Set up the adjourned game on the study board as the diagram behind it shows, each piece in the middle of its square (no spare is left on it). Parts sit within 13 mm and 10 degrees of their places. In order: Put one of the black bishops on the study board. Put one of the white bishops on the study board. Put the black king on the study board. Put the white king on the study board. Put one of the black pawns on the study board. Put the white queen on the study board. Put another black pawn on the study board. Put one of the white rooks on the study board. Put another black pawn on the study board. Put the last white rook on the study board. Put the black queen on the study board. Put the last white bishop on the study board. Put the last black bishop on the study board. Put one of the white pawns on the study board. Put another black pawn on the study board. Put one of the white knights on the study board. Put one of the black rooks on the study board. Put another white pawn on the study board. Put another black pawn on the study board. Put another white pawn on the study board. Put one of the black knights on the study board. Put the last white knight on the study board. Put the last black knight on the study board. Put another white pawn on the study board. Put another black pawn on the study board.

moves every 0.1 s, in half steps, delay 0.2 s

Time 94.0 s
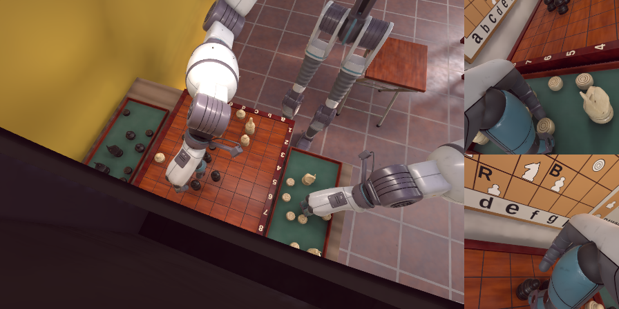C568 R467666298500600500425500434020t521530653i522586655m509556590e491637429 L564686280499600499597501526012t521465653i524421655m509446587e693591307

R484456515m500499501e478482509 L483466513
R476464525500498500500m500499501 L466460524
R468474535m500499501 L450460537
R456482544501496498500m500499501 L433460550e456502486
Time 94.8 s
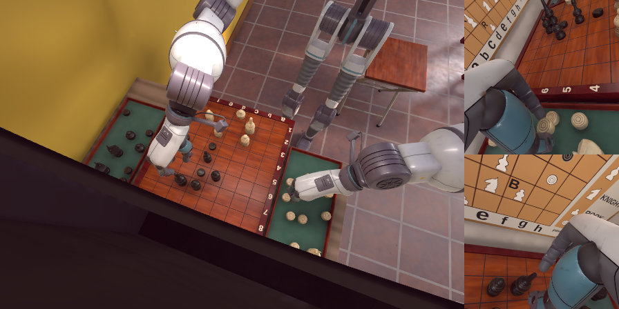C568 R456654309500600500426500432019t521530653i522586655m509554593e481632440 L548673291499600499597501526012t521465653i524421655m509446586e682592303

R431516573500496500500 L408462566e416512491
R429520572500496500500 L409466567e411512493
R428524574498496499500 L409468567e408512496
R429528572498496499500 L408470566e404512501
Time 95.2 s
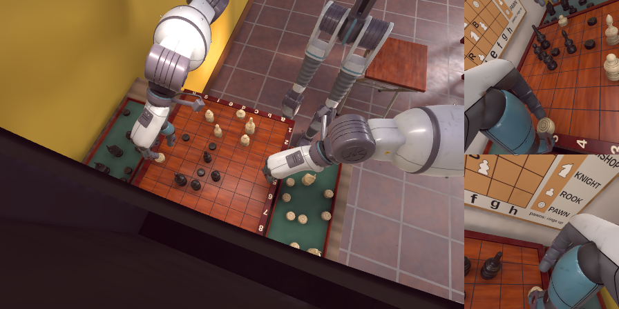C568 R442657324500600500428500430019t521530653i522586655m509554593e476630455 L529665305499600499597501526012t522465653i524421655m509446586e665594301

R429528572500496500500 L406470566e402508505
R429528572500496500500 L408474566
R428530574500496500500 L408478566
R428532574500496500500 L408484566500500500500
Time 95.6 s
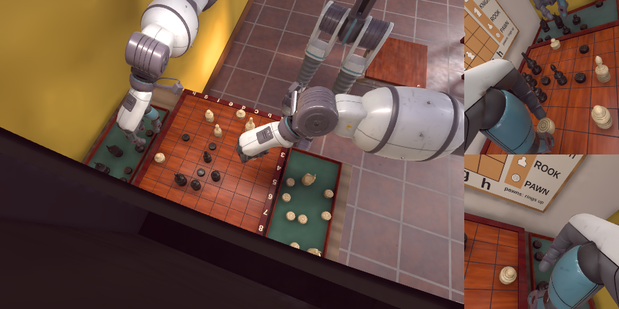C568 R428662338500600500430500428019t521530653i522586655m509554593e472628469 L510659318499600499597501526012t522465653i524421655m509446586e646596302

R429534572500496500500 L408488564e396506522
R429532572500494500500 L409498567e399504527
R429532572 L409504567e398508533
R432530569500496500500 L408512566500498500500e399516542
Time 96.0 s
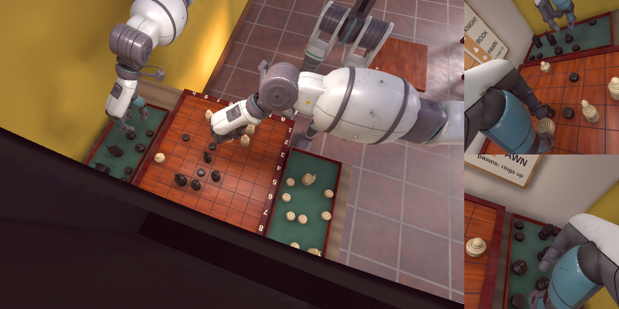C568 R412669355500600500433500426019t521530653i522586655m509554593e470624481 L489657333500600499597500526012t522465653i524421655m509446586e625598306

R438532565498496499500 L408522564e402518547
R443528556 L414536560e411522551
R452526549500498500500 L425546553e425526553
R462524539 L442556543e444528548
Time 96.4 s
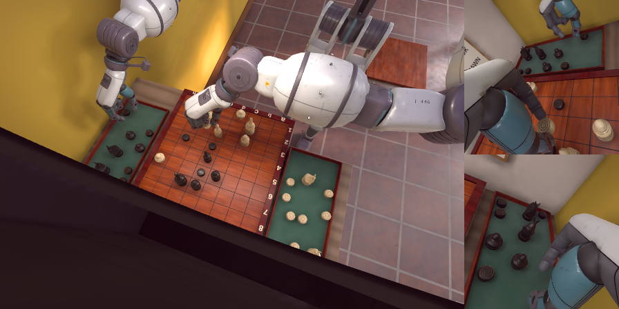C568 R400674366500600499435500424019t521530653i522586655m509554593e469620489 L473660344500600500596500527012t522465653i524421655m509446586e605601316

R472522530499498502500 L459556530
R482518521 L477552517
R490512511 L491544507
R494506504500500500500 L498526499
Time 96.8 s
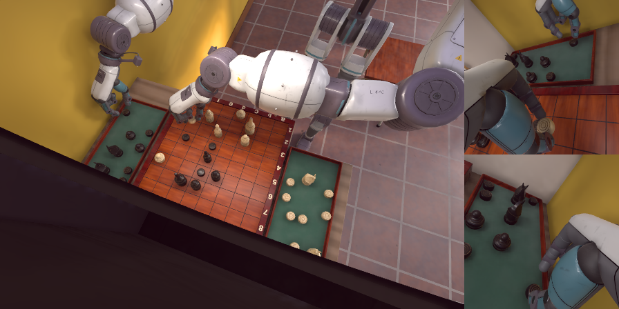C568 R393679374500600499436499423019t521530653i522586655m509554593e469619492 L462670353501600500596500526012t522465653i524421655m509446586e596606324

hold
hold
hold
R502512501 L499512497
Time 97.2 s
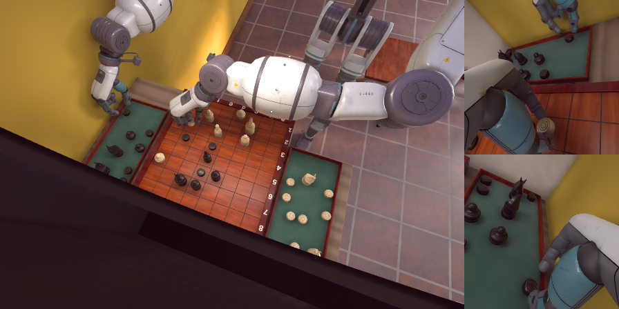C568 R392680375500600499436499423019t521530653i522586655m509554593e469619492 L461675353500600499596500526012t522465653i524421655m509446586e596608325

R502524501 L499520497
R502534501 L499526497
R500530500 L498520499
R500524500 L498514499
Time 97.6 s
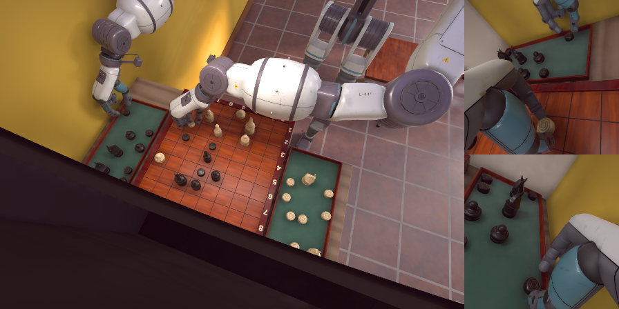C568 R392683375500600499436499423019t521530653i522586655m509554593e470621492 L461678353500600500596500527012t522465653i524421655m509446586e596609326

R500516500 L500510500
hold
Ri500501500
hold
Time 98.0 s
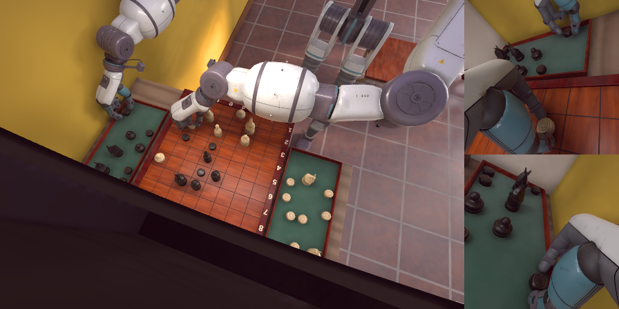C568 R392687375500600499436499423019t521530653i522586655m509554593e470622491 L461680353500600499596500526012t522465653i524421655m509446586e596610327

hold
Rt501500501
Ri500498500 Lt501497499i500503499m500500499
R500506500500498500500t501504500i501494500 L498500499500498500500t500499500i500501500m500500499
Rt500505500 L498500499500496500500t500501500i500499500m500500501
R500506500500498500500t500505500i500494500 Lm500500501
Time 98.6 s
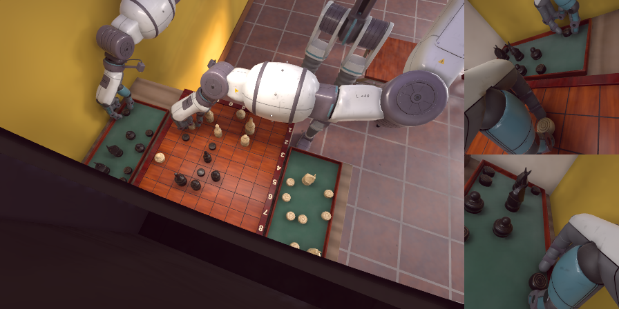C568 R392687375500600499437499423018t521531653i523584655m509554592e470622491 L461680352500600499596500527012t522465653i523420655m509446586e596611327

Rt500506500i500494500 Lt500501500i500499500
Rt500506500i500494500 Lt500501500i500499500
Rt500503499i500497499 L498498499t500503500i500497500
Rt501505498i501496498m500500498 L501490498t500505500i499494500m500500502
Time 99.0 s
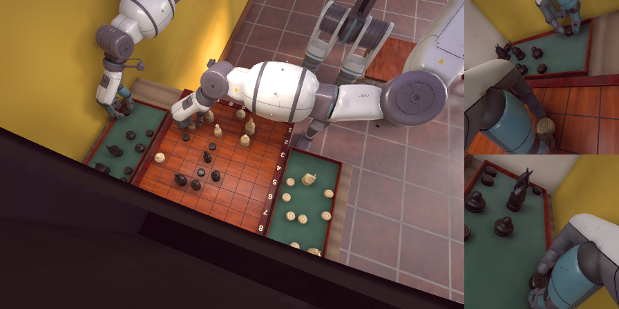C568 R392687375500600499437499422013t521533654i523579655m509554592e470621491 L461680353500600499596500528014t521467653i524419655m509446587e596611327

Rm500500496 L501478496t500504500m500500503e502484488
Rt501507499i501495499 L509462488500496500500t500502500e508478479
Rm500500496 L516448480502492501500m500500503
L527442467504488499500m500500503
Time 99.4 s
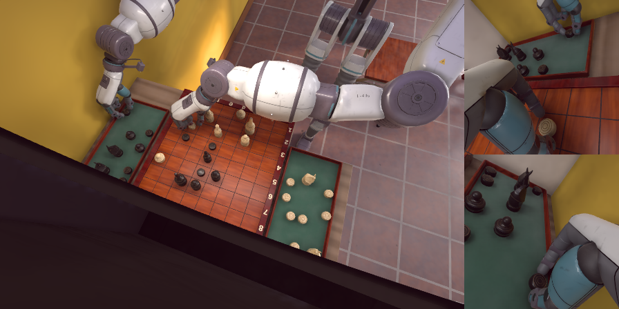C568 R392687375500600499437499422013t521533653i524578655m509554589e470621491 L461676352499600499596501529021t521471653i523413655m509446589e596608325

L536440460504484499500
R501496498 L547442447506480502500m500500502
R506484496m500500498 L555446437506476502500e559484460
R517466489500496500500 L566454424508470503500e570486460
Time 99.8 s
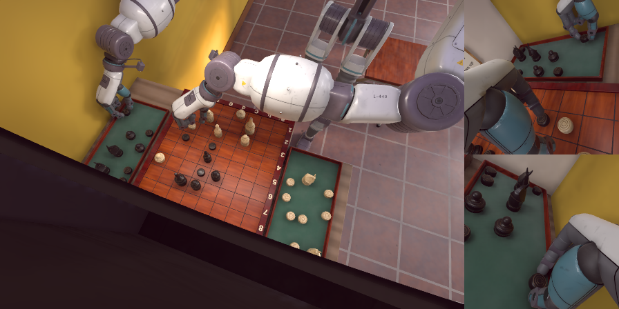C568 R392687375500600499437499422012t521533654i524578655m509554587e470621491 L467666346499600501593501537021t521471653i523413655m509446592e604606319

R533452480500494500500 L572460420508466503500e575490464
R553452471500492500500 L580474416509466503500e584500469
R572456460500490500500 L580482414509466505500e584504473
R584454452500486500500 L581488413507464505500e587504477
